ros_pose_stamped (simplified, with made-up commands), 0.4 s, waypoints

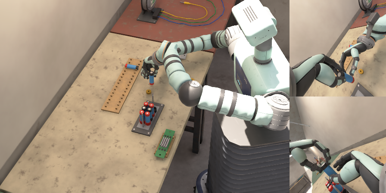R 441 -248 153, 7 100 -2, 100 -7 1, 20, tips 12 22 105, 18 54 106, 3 55 105. L 439 -229 187, 0 0 -100, -71 70 0, 14, tips 13 -25 105, 18 -52 105, 3 -52 106. Base. Camera 625 1115 1422, -8 -70 -71, -99 16 -5
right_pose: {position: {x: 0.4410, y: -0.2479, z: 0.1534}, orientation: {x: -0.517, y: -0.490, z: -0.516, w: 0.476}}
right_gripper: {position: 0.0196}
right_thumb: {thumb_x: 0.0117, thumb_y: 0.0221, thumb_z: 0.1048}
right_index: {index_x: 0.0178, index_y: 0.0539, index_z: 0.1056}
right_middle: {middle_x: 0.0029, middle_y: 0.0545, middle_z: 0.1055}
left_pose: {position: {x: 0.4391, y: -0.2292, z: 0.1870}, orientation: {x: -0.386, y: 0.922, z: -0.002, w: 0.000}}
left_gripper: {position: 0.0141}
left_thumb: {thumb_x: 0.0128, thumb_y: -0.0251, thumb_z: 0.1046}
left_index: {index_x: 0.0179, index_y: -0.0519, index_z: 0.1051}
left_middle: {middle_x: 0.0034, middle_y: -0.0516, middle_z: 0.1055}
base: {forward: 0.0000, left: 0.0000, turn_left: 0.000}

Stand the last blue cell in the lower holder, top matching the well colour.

right_pose: {position: {x: 0.4551, y: -0.3156, z: 0.1434}, orientation: {x: -0.485, y: -0.661, z: -0.422, w: 0.387}}
right_gripper: {position: 0.0322}
right_thumb: {thumb_x: 0.0122, thumb_y: 0.0170, thumb_z: 0.1048}
right_index: {index_x: 0.0179, index_y: 0.0614, index_z: 0.1056}
right_middle: {middle_x: 0.0029, middle_y: 0.0621, middle_z: 0.1055}
left_pose: {position: {x: 0.4426, y: -0.1979, z: 0.1855}, orientation: {x: -0.386, y: 0.922, z: 0.005, w: -0.001}}
left_gripper: {position: 0.0005}
left_thumb: {thumb_x: 0.0137, thumb_y: -0.0391, thumb_z: 0.1005}
left_index: {index_x: 0.0174, index_y: -0.0439, index_z: 0.1023}
left_middle: {middle_x: 0.0037, middle_y: -0.0458, middle_z: 0.1031}
base: {forward: -0.0001, left: 0.0000, turn_left: 0.000}
